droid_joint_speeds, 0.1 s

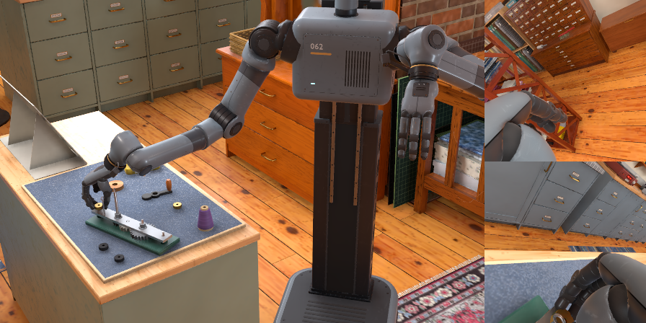R joints 1 24 26 81 -11 -75 65, 415 -668 72, 1 1 -100, 3 -100 -1, 19, tips 16 29 123, 25 64 124, 6 65 124, -13 41 57. L joints 43 65 -19 129 59 -98 53, 562 217 436, 0 1 -100, -100 1 0, 96, tips 17 13 122, 29 -106 123, 6 -107 125, -18 -107 121. Torso joints 721. Base. Camera 1977 251 1094, -85 -26 -45, -27 96 -3

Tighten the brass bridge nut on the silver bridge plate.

[0.03, 0.01, -0.01, -0.03, -0.02, -0.02, 0.04, 0.96, -0.004, -0.049, 0.012, 0.009, 0.026, 0.007, 0.000, 0.022, 0.009, 0.000, 0.000, 0.000, 0.00, 0.00, -0.01, -0.02, 0.00, 0.01, -0.01, 0.00, 0.000, 0.000, 0.000, 0.000, 0.000, 0.000, 0.000, 0.000, 0.000, 0.000, 0.000, 0.000, 0.000, -0.001, 0.000, -0.01]
